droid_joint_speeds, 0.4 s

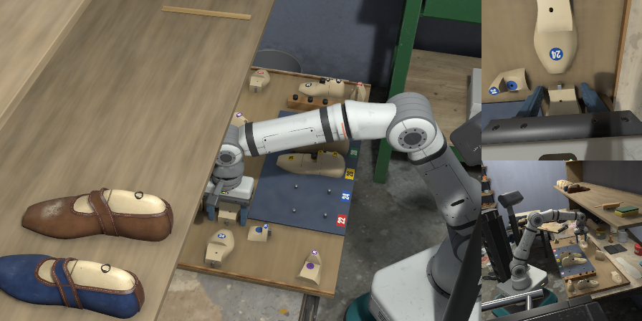R joints -63 26 80 0 74 103, 324 511 28, 0 0 -100, 65 76 0, 64. Torso joints 38. Base. Camera -676 995 1293, 64 -33 -70, -46 -89 0

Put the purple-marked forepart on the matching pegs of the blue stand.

[0.00, 0.00, 0.01, 0.00, -0.01, 0.00, 0.78, 0.000, 0.000, 0.000, 0.000]
